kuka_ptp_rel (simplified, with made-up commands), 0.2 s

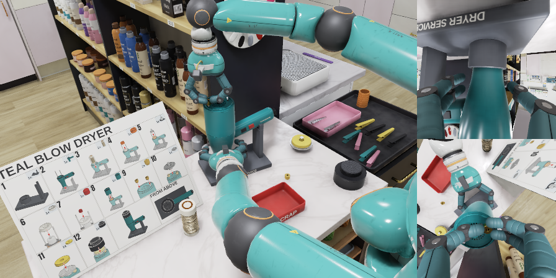R joints 95 55 -66 62 -88 99 -167, 589 -289 249, 2 0 -100, 97 25 2, 5, tips 0 -12 130, 12 7 129, -12 13 131. L joints 90 -4 -102 42 -41 -9 51, 571 -312 85, 50 -80 -34, 85 53 1, 74, tips 0 46 145, 12 -45 146, -12 -46 147. Torso joints 478. Base. Camera 197 410 735, 40 -69 -60, -89 -45 -8

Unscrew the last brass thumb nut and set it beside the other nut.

R: PTP_REL {A1 -0.03, A2 0.15, A3 -0.02, A4 0.21, A5 -0.04, A6 -0.03, A7 2.30}
R: GRIP(1.9)
R: SET_thumb({thumb_x 0.0, thumb_y -3.0, thumb_z 1.0})
R: SET_middle({middle_x 0.0, middle_y 5.5, middle_z 2.5})
L: PTP_REL {A1 0.03, A2 -0.01, A3 -0.05, A4 0.01, A5 0.05, A6 -0.02, A7 0.00}
L: GRIP(74.5)
